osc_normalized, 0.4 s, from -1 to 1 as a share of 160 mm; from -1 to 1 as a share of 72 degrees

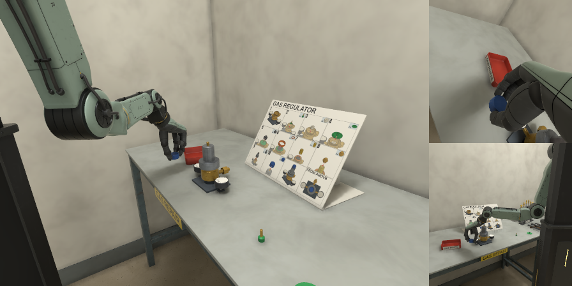R 173 554 892, 0 -1 -100, 45 89 -1, 32, tips 19 31 148, 31 82 149, 8 82 149, -14 51 67. Base. Camera 365 -385 1235, -3 95 -31, 100 1 -6

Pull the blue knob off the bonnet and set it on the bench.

[-0.033, 0.022, -0.374, 0.000, 0.000, 0.000, 0.71, 0.000, 0.000, 0.000, 0.000, 0.000, 0.000, 0.000, 0.000, 0.000, 0.000, 0.000, 0.000, 0.000, 0.000, 0.000]
